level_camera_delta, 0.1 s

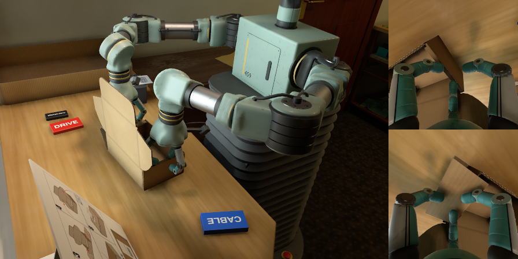R -183 571 868, 5 100 -7, 62 -8 -78, 36, tips 0 -27 133, 22 13 132, -22 13 132. L -39 569 687, -6 100 6, 62 8 -78, 39, tips 0 28 132, 24 -14 133, -24 -14 133. Base. Camera 1482, 4 55 83, 100 -6 0

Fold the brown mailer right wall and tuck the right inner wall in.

R500504500502500500538t500492505i528515515m472514514 L501512500499500498514i513492508m494499503 B500500500
